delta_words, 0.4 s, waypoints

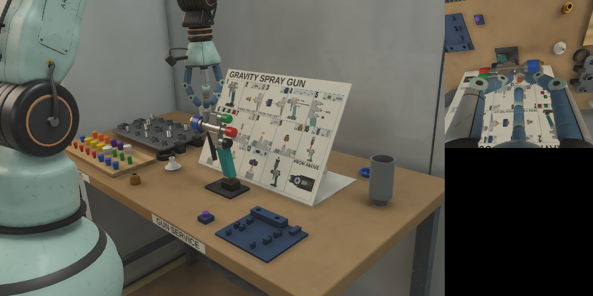R -61 257 1027, 0 100 -3, -12 3 99, 24, tips 0 -20 146, 17 10 146, -17 10 146. Base. Camera 1268, -2 35 94, 100 7 0

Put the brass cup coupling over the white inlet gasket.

R right 0 open 110t500443502i553530500m447530500 B500500500
